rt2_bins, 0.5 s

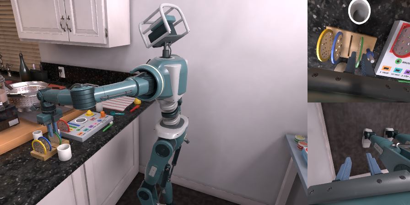R 3 -334 478, -8 26 -96, -21 94 28, 40. L 459 453 1000, 1 -1 -100, 0 -100 1, 16. Base. Camera -352 1055 1529, 36 -86 -37, -92 -40 2

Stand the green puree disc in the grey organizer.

0 128 128 128 128 128 128 161 128 128 128 126 128 128 255 128 128 128
